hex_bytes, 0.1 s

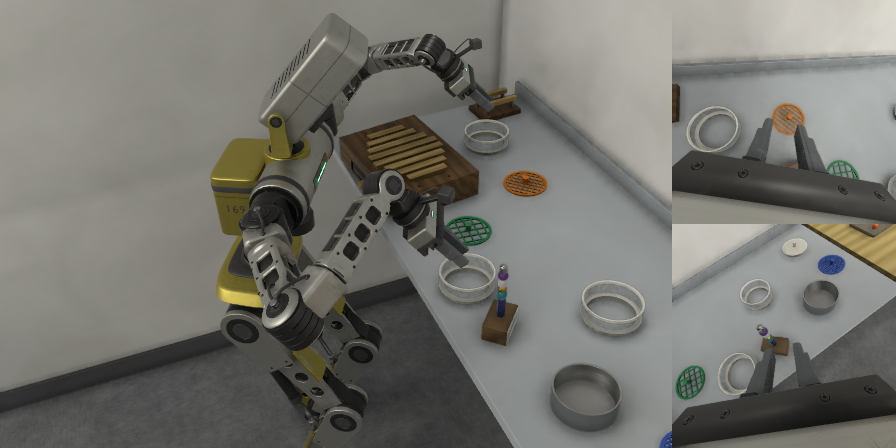R 159 925 1085, 66 75 -8, -12 0 -99, 26. L 307 942 1692, 69 72 -5, -8 0 -100, 31. Base. Camera 1174, -5 61 79, 100 8 0

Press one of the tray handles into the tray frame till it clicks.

800800800800800800C328176D484383E7FE7BCB77800800800
